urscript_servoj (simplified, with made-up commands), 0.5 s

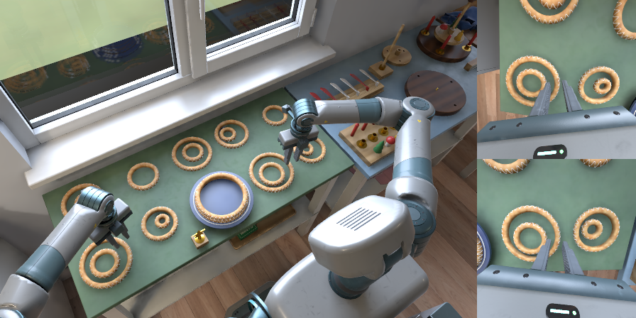R joints 76 57 -82 120 -98 91 -107, 510 -299 55, 0 0 -100, -18 -98 0, 30. L joints 92 60 -102 113 -93 80 -108, 542 354 56, 0 0 -100, 34 -94 0, 30. Torso joints 608. Base. Camera 31 286 1131, 45 -32 -83, -53 -85 4
right: servoj([1.3313, 0.9995, -1.4322, 2.1011, -1.7161, 1.5819, -1.8730])
right: rq_move(196)
left: servoj([1.6052, 1.0525, -1.7773, 1.9641, -1.6274, 1.4017, -1.8793])
left: rq_move(195)
set_torso([0.608])
set_base([0.000, 0.000, 0.0000])

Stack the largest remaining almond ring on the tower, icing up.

right: servoj([1.2675, 0.9996, -1.4547, 2.0855, -1.7830, 1.5238, -1.8840])
right: rq_move(208)
set_base([0.000, 0.000, -0.0002])
